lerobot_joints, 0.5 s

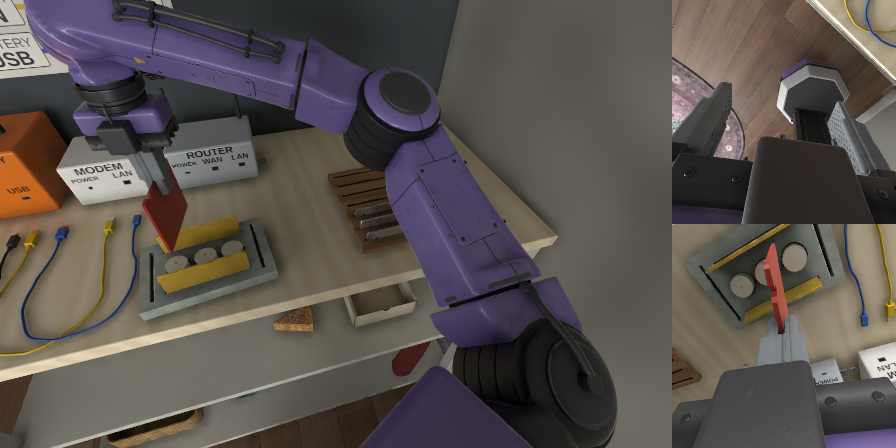R joints 115 22 87 68 -22 -132 -48, 561 -111 187, 0 0 -100, 59 81 0, 4. L joints 157 32 33 76 2 -120 59, 511 297 264, 0 0 -100, 0 -100 0, 94. Torso joints 629. Base. Head -42 46. Camera 110 -54 486, 52 -47 -72, -67 -74 0
{"right_j1.pos": 115.3, "right_j2.pos": 22.2, "right_j3.pos": 86.8, "right_j4.pos": 67.8, "right_j5.pos": -21.8, "right_j6.pos": -132.2, "right_j7.pos": -48.0, "right_grip.pos": 4, "left_j1.pos": 156.9, "left_j2.pos": 31.8, "left_j3.pos": 32.7, "left_j4.pos": 76.0, "left_j5.pos": 2.1, "left_j6.pos": -119.7, "left_j7.pos": 59.5, "left_grip.pos": 100, "t1.pos": 629.1, "forward.pos": 0.0, "left.pos": 0.0, "turn_left.pos": 0.0, "pan.pos": -42.0, "tilt.pos": 45.9}

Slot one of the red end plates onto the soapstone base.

{"right_j1.pos": 106.6, "right_j2.pos": 11.9, "right_j3.pos": 90.7, "right_j4.pos": 62.3, "right_j5.pos": -32.6, "right_j6.pos": -126.2, "right_j7.pos": -63.8, "right_grip.pos": 0, "left_j1.pos": 156.9, "left_j2.pos": 31.7, "left_j3.pos": 32.7, "left_j4.pos": 76.0, "left_j5.pos": 2.2, "left_j6.pos": -119.8, "left_j7.pos": 59.6, "left_grip.pos": 100, "t1.pos": 628.9, "forward.pos": -0.1, "left.pos": 0.0, "turn_left.pos": 0.0, "pan.pos": -41.9, "tilt.pos": 45.9}
